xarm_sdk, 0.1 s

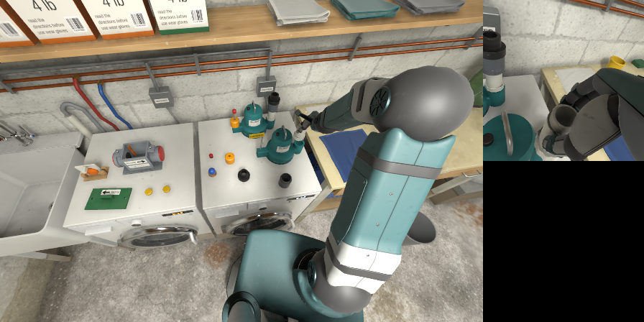R 627 80 247, 14 36 -92, 92 -38 -1, 33, tips 15 22 124, 21 70 125, 4 72 125. Base. Head 15 58. Camera 7 191 879, 51 14 -85, 26 -97 0
arm.set_servo_cartesian([627.4, 80.4, 247.3, -179.4, -22.7, 67.2])
arm.set_gripper_position(296)
arm.move_thumb(15.0, 22.4, 124.1)
arm.move_index(21.2, 69.9, 125.1)
arm.move_middle(3.9, 71.8, 125.2)
base.move(0.0, 0.0, 0.0)
head.move(15.0, 58.0)

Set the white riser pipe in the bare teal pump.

arm.set_servo_cartesian([668.5, 60.2, 211.1, -180.2, -22.7, 65.5])
arm.set_gripper_position(161)
arm.move_thumb(16.1, 42.5, 119.1)
arm.move_index(20.6, 57.7, 122.1)
arm.move_middle(4.2, 63.8, 122.6)
head.move(14.9, 57.9)
